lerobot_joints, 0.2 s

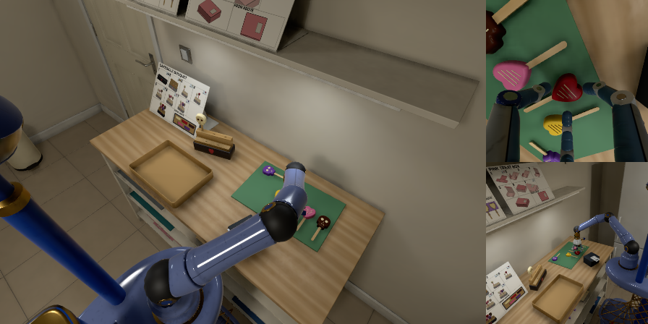R joints 36 59 52 86 129 -60 83, 592 -41 49, 0 0 -100, -58 81 0, 57, tips 0 -36 147, 31 18 146, -31 18 146. Torso joints 587. Base. Camera 12 -321 1026, 50 46 -74, 67 -74 -1
{"j1.pos": 36.2, "j2.pos": 59.4, "j3.pos": 51.9, "j4.pos": 85.7, "j5.pos": 128.9, "j6.pos": -60.4, "j7.pos": 82.6, "grip.pos": 40, "thumb_x.pos": 0.0, "thumb_y.pos": -36.5, "thumb_z.pos": 146.9, "index_x.pos": 31.1, "index_y.pos": 18.2, "index_z.pos": 146.4, "middle_x.pos": -31.4, "middle_y.pos": 18.4, "middle_z.pos": 146.3, "t1.pos": 587.3, "forward.pos": 0.0, "left.pos": 0.0, "turn_left.pos": 0.0}

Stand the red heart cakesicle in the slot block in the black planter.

{"j1.pos": 36.2, "j2.pos": 59.5, "j3.pos": 51.8, "j4.pos": 85.8, "j5.pos": 128.8, "j6.pos": -60.3, "j7.pos": 82.7, "grip.pos": 40, "thumb_x.pos": 0.0, "thumb_y.pos": -36.2, "thumb_z.pos": 147.0, "index_x.pos": 31.2, "index_y.pos": 18.4, "index_z.pos": 146.4, "middle_x.pos": -31.4, "middle_y.pos": 18.7, "middle_z.pos": 146.3, "t1.pos": 587.3, "forward.pos": 0.0, "left.pos": -0.1, "turn_left.pos": 0.0}
